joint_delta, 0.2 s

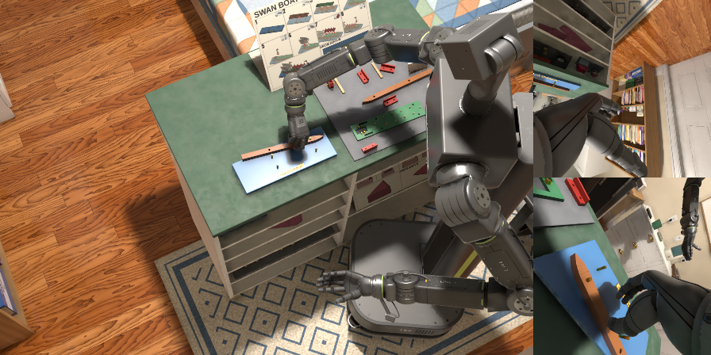R joints 32 39 -53 71 91 -66 -123, 469 -201 67, 32 13 -94, -57 82 -8, 30, tips 13 18 104, 20 60 105, 5 61 105, -8 34 55, -18 33 49. L joints -50 24 8 123 -104 -8 -11, 343 345 219, 88 38 28, -45 52 72, 81, tips 13 10 103, 18 -89 104, 3 -90 105, -11 -90 102, -24 -88 86. Torso joints 914. Base. Camera 423 824 1866, 6 -44 -90, -100 -8 -3

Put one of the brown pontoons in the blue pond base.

R502497500493499502520504t500498500i500503500m500502500r500500499l500500501 Lt500500500i500500500m500500500l500500500 B500500500
